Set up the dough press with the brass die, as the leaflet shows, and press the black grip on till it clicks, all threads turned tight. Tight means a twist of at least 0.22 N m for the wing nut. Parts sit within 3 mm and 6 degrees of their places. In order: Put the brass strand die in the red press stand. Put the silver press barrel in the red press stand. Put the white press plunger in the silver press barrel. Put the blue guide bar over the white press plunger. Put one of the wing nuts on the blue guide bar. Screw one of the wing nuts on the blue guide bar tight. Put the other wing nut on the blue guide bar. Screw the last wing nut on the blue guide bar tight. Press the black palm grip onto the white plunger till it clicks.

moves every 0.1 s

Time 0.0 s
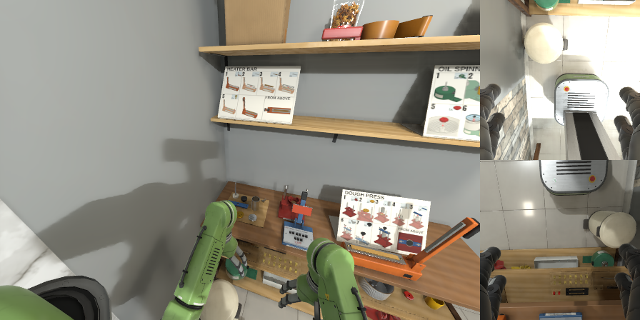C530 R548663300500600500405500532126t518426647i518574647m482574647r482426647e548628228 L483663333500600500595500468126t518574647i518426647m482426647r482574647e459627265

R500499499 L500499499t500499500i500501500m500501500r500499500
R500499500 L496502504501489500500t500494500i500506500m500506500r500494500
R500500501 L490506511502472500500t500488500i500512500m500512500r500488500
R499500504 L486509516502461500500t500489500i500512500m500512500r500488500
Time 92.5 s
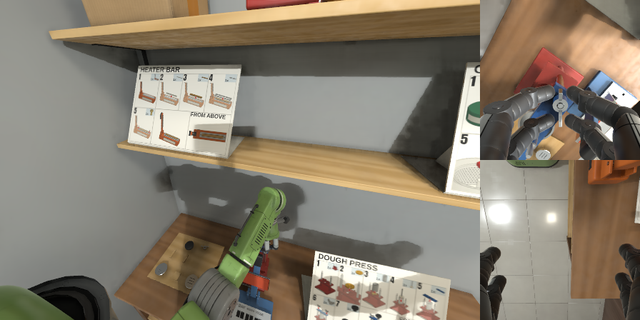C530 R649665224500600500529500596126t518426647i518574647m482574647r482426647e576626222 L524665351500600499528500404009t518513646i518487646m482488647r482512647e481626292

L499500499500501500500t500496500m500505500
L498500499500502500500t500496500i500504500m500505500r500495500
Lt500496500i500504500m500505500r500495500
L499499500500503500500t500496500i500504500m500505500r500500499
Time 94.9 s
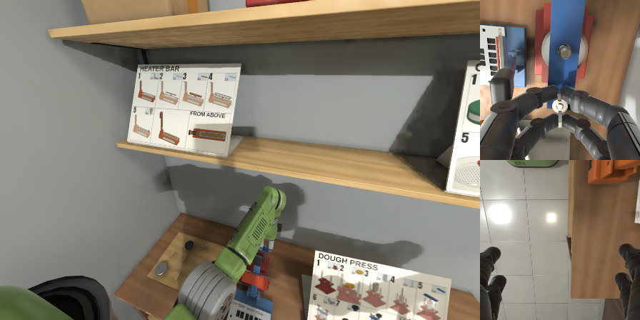C530 R649664224500600500529500596126t518426647i518574647m482574647r482426647e576625222 L524664351500600500535500594000t518506646i518492646m482494646r482508646e479612289

L497499500501555500500
L498499500501555500500
L498499500500555500500
L498499500500555500500
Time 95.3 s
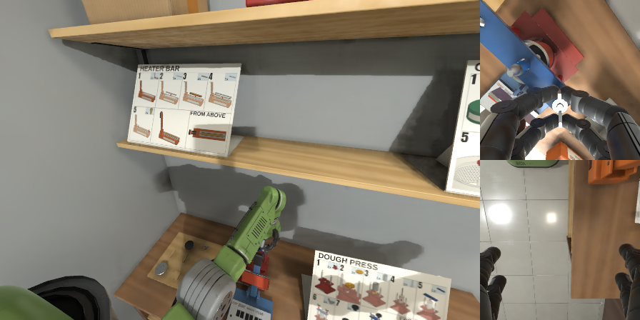C530 R649664224500600500529500596126t518426647i518574647m482574647r482426647e576625222 L524664351500600500593500537000t518506646i518492646m482494646r482508646e479609289

L498499500500555500500
L498499500500555500500
L498499500500555499500
L498499500500555499500
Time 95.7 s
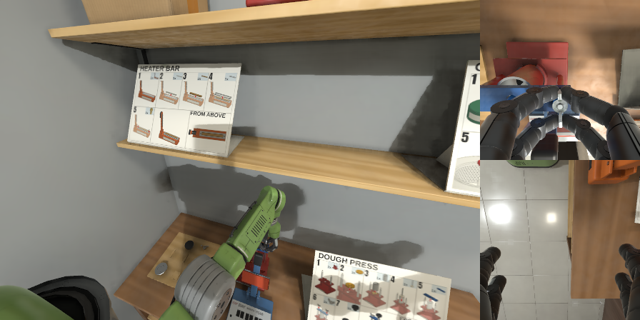C530 R649664224500600500529500596126t518426647i518574647m482574647r482426647e576625222 L524664351500600500594500467000t518506646i518492646m482494646r482508646e479605289

L498499500500555500500
L498499500501553500500
L498499500500545500500
L498499500500533500500
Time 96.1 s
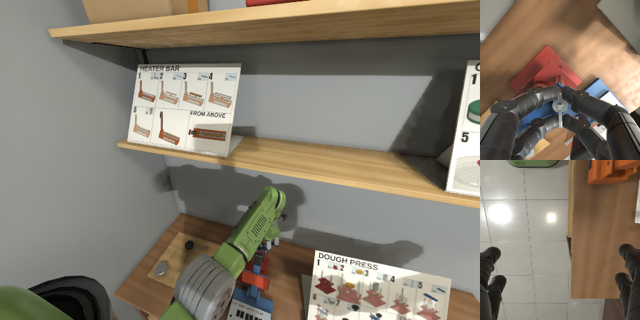C530 R649664224500600500529500596126t518426647i518574647m482574647r482426647e576625222 L524664351500600500540500408000t518506646i518492646m482494646r482508646e479604289

L498499500500518500500
hold
hold
hold
L499498500t500493496i500512494m500512494r500487494
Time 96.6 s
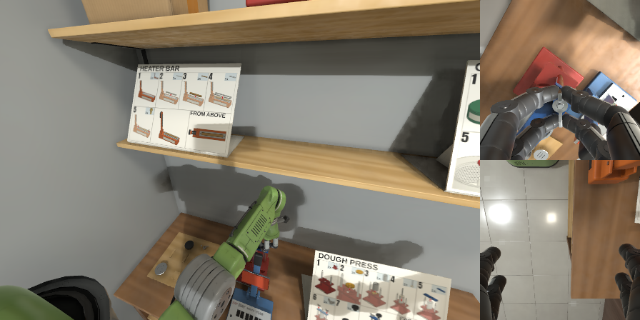C530 R649664224500600500529500596126t518426647i518574647m482574647r482426647e576625222 L524664351500600500530500405000t518506646i518492646m482494646r482508646e479604289

Re501499500 L499496500t500499500i500501500m500501500r500499500e500505501
Re501498500 L498489500500495499500t500501500i500499500m500499500r500501500e501506501
L498482499500488499500t500501500i500498500m500498500r500501500
L499484499500472500500t500501499i500498499m500498499r500501499
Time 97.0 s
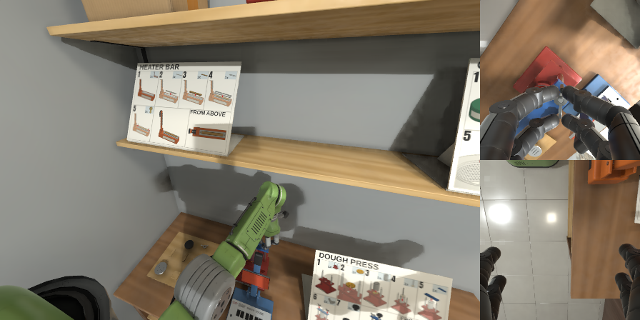C530 R649663224500600500529500596126t518426647i518574647m482574647r482426647e576624222 L524660351501600500538500407002t518509647i518491646m482492647r482510647e479605288

L499492499500456500500t500502499i500497500m500497499r500502499
L499497499500448500500t500505500i500495500m500494500r500505500
L499499499500446500500
L499500499500446500500t500503501m500496501
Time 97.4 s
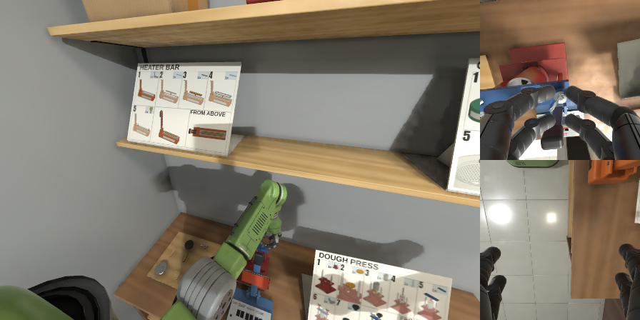C530 R649663224500600500529500596126t518426647i518574647m482574647r482426647e576624222 L524658351500600500590500456010t518513646i518487646m482487646r482514647e479608289

L499500499500445500500
L498499499500445500500
L498499499500445500500
L499500499500445500500
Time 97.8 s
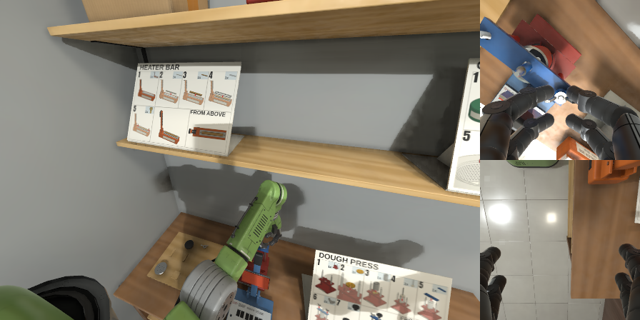C530 R649663224500600500529500596126t518426647i518574647m482574647r482426647e576624222 L524658351500600500593500536013t518514647i518486646m482486647r482515647e480613290

L499500499500445500500
L499499500500445500500
L499499500500445500500
L499500499500445500500e501502501
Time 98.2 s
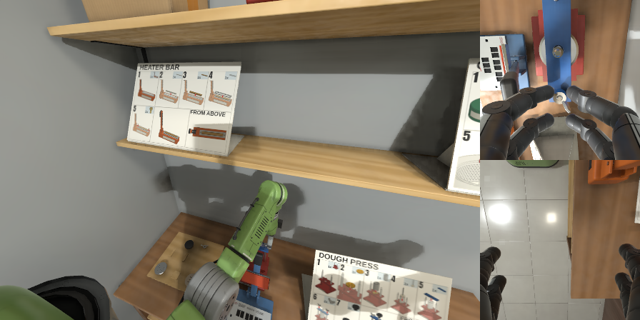C530 R649663224500600500529500596126t518426647i518574647m482574647r482426647e576624222 L524658351500600500536500593013t518514647i518486646m482486647r482515647e481617291

L499500499500445500500
L499499499500446500500e500500502
L498499499500446500500e500499501
L498499499500445500500e500499501
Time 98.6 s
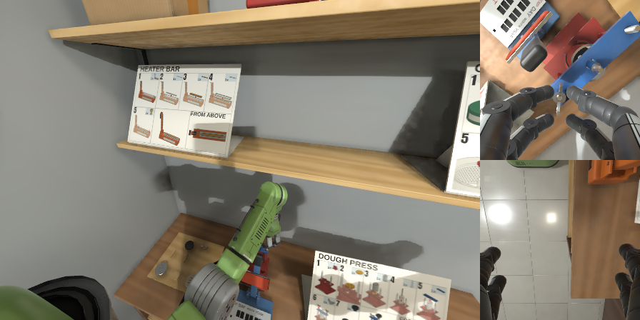C530 R649665224500600500529500596126t518426647i518574647m482574647r482426647e576625222 L524659351499600500447500585013t518514647i518486646m482486647r482515647e481619291

L499500500500445500500e500499501
L499499500500445499500e500499501
L499499499500445499500e500500501
L498500499500445500500e500500501
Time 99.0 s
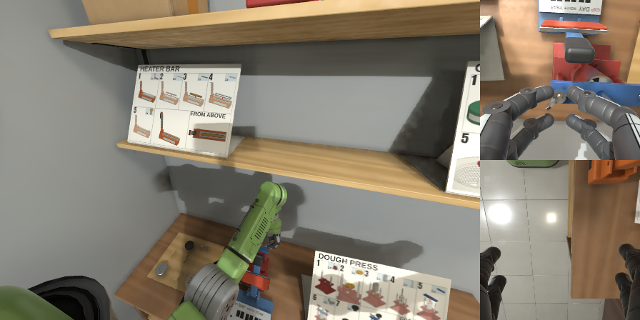C530 R649664224500600500529500596126t518426647i518574647m482574647r482426647e576625222 L524659351500600500402500518013t518514647i518486646m482486647r482515647e481619291

L499499499500445500500e501499501
L499499499500445500500e501501502
L499499500500445500500e500500502
L498500500500445500500e500499501
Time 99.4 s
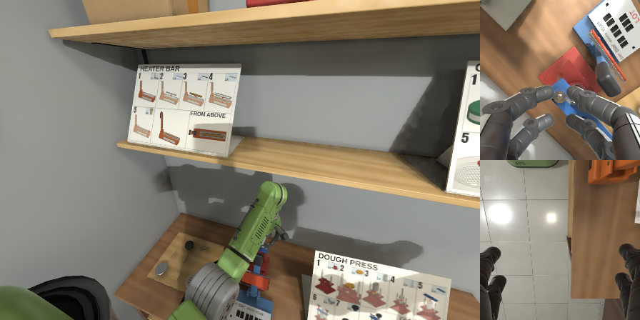C530 R649664224500600500529500596126t518426647i518574647m482574647r482426647e576625222 L524659351500600500420500440013t518514647i518486646m482486647r482515647e481619291

L498499499500445500500e500499501
L498500499500445500500
L499500499501445500500e501507502
L499502499501448500500
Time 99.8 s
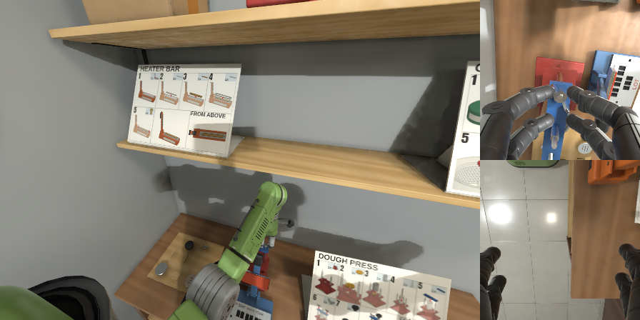C530 R649664224500600500529500596126t518426647i518574647m482574647r482426647e576625222 L524659351500600500489500401013t518514647i518486646m482486647r482515647e481620292

L499504499500454500500
L499511499500467499500
L498516500500481499500
L498511499500491500500
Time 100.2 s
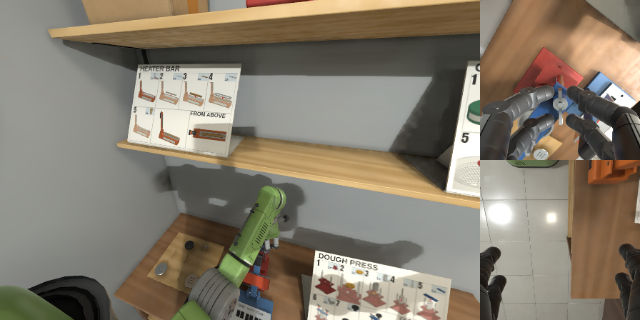C530 R649664224500600500529500596126t518426647i518574647m482574647r482426647e576625222 L524664351500600499532499405013t518514647i518486646m482486647r482515647e481626292

L499503499
L499500499
hold
Lt500497500i500502501m500503500r500497500
L498499499500501500500t500494500i500504501m500505500r500495500
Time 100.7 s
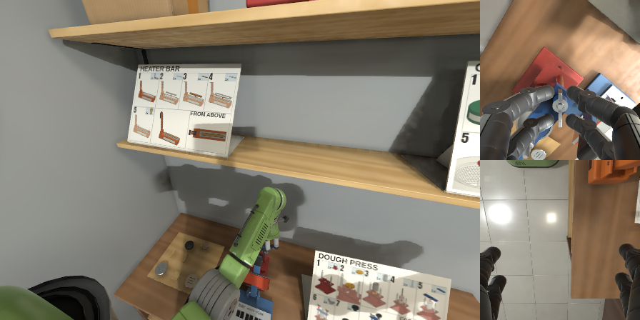C530 R649664224500600500529500596126t518426647i518574647m482574647r482426647e576625222 L524665351500600500533500406012t518514647i518486646m482486647r482514647e481627292

Lm500505500r500495500
L499499500500502500500t500494500i500506500m500506500r500494500
Lt500495500i500506500m500506500r500494500
Lt500499500i500506500r500499500
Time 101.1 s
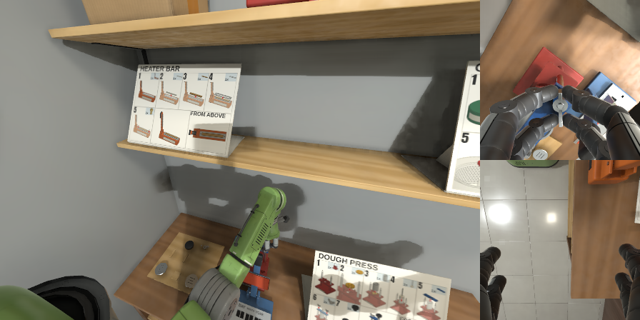C530 R649664224500600500529500596126t518426647i518574647m482574647r482426647e576625222 L524664351500600500531500405002t518508647i518490647m482492647r482510647e482627292

L498500499500503500500t500495498i500507497m500506497r500493497
L498500500500514500500t500489494i500516492m500515492r500483492
L499500499500526499500t500483491i500524486m500522487r500475486
L499500499500540499500t500482490i500524486m500522487r500474485
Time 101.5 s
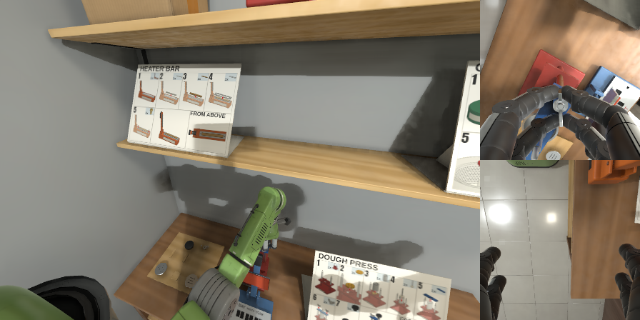C530 R649664224500600500529500596126t518426647i518574647m482574647r482426647e576625222 L524665351500600500511500401000t518507647i518492647m482494646r482509647e481626292

L499499499500550500500t500483491
L499499499500554500500
L499499499500555500500i500524486
L499499499500555500500
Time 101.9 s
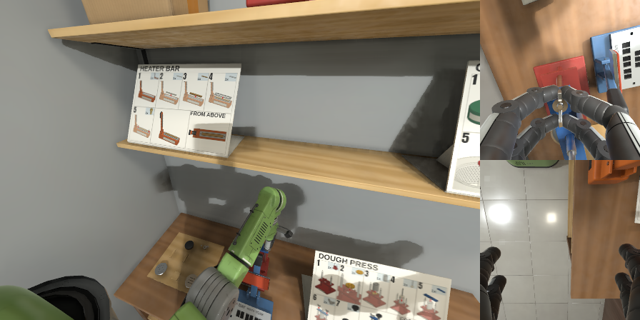C530 R649664224500600500529500596126t518426647i518574647m482574647r482426647e576625222 L524665351500600500438499422000t518506646i518492647m482494646r482508646e481623291

L499499499500555500500
L498499499500555500500
L498499499500555500500
L498499499500555500500
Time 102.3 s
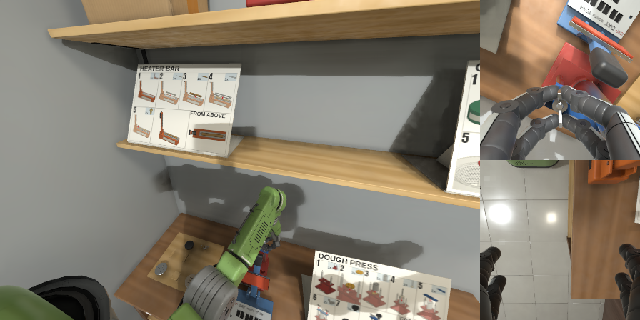C530 R649664223500600500529500596126t518426647i518574647m482574647r482426647e576624222 L524665351499600500400499493000t518506646i518492647m482494646r482508646e480619290

L498499499500554500500
L498499499500554500500
L498499499500555500500
L498499499500555500500
